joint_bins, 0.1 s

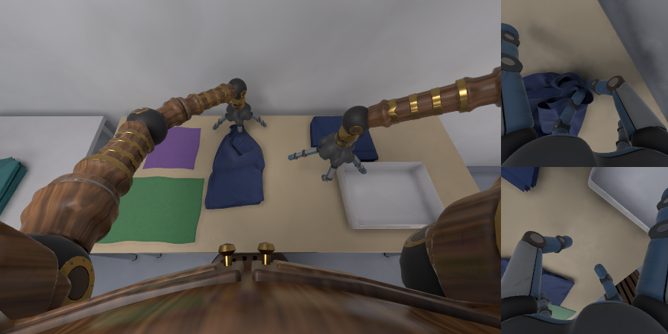R joints 58 102 -131 127 73 -50 -95, 484 -326 966, -1 0 -100, -97 25 1, 70, tips 0 -45 179, 146 0 158, 0 45 179, -146 0 157. L joints 12 62 -90 53 63 -70 -131, 809 32 830, 8 0 -100, 100 4 8, 7, tips 0 15 177, 136 0 165, 0 -11 175, -133 0 167. Torso joints 480. Base. Camera 103 -5 1705, 46 -1 -89, -3 -100 0

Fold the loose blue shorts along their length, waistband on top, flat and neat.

128 128 128 128 128 128 128 92 128 128 128 128 128 128 128 128 128 128 128 128 128 128 128 128 128 128 128 30 128 128 128 128 128 128 129 127 128 128 128 128 128 128 128 128
